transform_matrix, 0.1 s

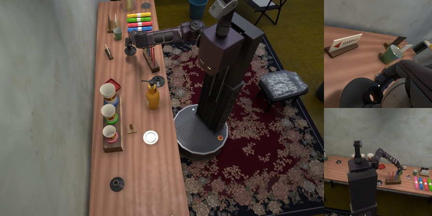R 272 -634 910, 0 0 -100, -2 -100 0, 24, tips 12 18 104, 20 55 106, 5 56 105, -8 33 49, -18 34 44. Base. Camera 842 574 2160, -31 -43 -85, -81 59 -1
matrix: 1.000 -0.024 0.003 0.272 -0.024 -1.000 -0.004 -0.634 0.004 0.004 -1.000 0.910; gripper: 0.024; thumb: 0.012 0.018 0.104; index: 0.020 0.055 0.106; middle: 0.005 0.056 0.105; ring: -0.008 0.033 0.049; little: -0.018 0.034 0.044
base: 0.000 0.000 0.000

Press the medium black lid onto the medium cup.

matrix: 0.994 0.113 0.003 0.304 0.113 -0.994 -0.003 -0.623 0.003 0.003 -1.000 0.956; gripper: 0.010; thumb: 0.014 0.036 0.100; index: 0.019 0.045 0.103; middle: 0.005 0.050 0.103; ring: -0.008 0.034 0.048; little: -0.018 0.035 0.043
